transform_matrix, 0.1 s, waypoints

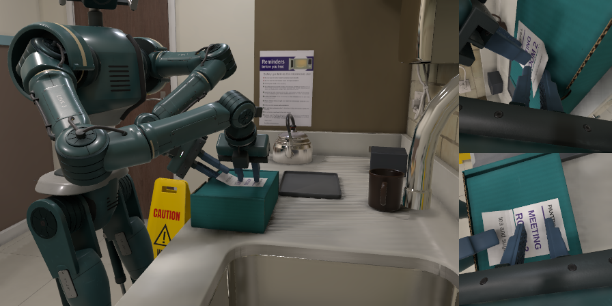R 467 -72 91, -1 58 -81, 100 4 1, 28. L 401 -74 93, 81 25 -52, -54 -3 -84, 13. Base. Camera 685 -973 336, -28 94 -20, 96 28 0
right matrix: -0.037 0.999 -0.014 0.467 0.814 0.038 0.580 -0.072 0.580 0.010 -0.815 0.091; gripper: 0.028
left matrix: 0.221 -0.536 0.815 0.401 -0.969 -0.025 0.246 -0.074 -0.111 -0.844 -0.525 0.093; gripper: 0.013
base: 0.000 0.000 0.000

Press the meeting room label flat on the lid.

right matrix: -0.035 0.999 -0.017 0.467 0.815 0.039 0.578 -0.072 0.578 0.006 -0.816 0.089
left matrix: 0.218 -0.544 0.810 0.382 -0.969 -0.024 0.245 -0.071 -0.114 -0.839 -0.533 0.095; gripper: 0.014
base: 0.000 0.000 0.001
